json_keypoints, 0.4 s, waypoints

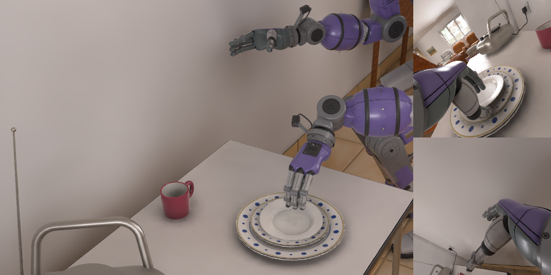R 502 -84 698, 64 77 -3, 77 -64 -3, 96, tips 15 -12 123, 21 106 124, 4 106 125, -13 107 122. L 523 415 513, 25 24 -94, -58 -74 -35, 40, tips 14 -18 123, 21 -72 125, 4 -72 125, -12 -73 122. Camera 853 1459 1299, -11 -86 -49, -98 17 -6
{"right": {"points": [424.9, -176.4, 702.3, 457.4, -47.2, 700.3, 546.3, -121.6, 696.3], "thumb": [14.9, -12.0, 123.1], "index": [21.1, 105.6, 124.2], "middle": [3.9, 106.3, 125.3], "ring": [-12.6, 106.7, 121.6]}, "left": {"points": [492.8, 386.2, 625.5, 506.2, 393.3, 502.8, 540.5, 437.4, 523.6], "thumb": [14.0, -17.5, 123.3], "index": [20.8, -72.0, 125.0], "middle": [4.3, -72.3, 125.1], "ring": [-12.2, -72.7, 121.5]}}

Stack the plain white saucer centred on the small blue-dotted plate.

{"right": {"points": [425.0, -176.4, 702.3, 457.5, -47.1, 700.3, 546.4, -121.6, 696.2]}, "left": {"points": [468.1, 355.6, 656.4, 487.2, 369.5, 531.7, 531.4, 426.4, 572.3], "thumb": [15.3, -2.7, 123.5], "index": [20.9, -81.1, 125.1], "middle": [4.1, -81.2, 125.2], "ring": [-12.2, -81.6, 121.6]}}
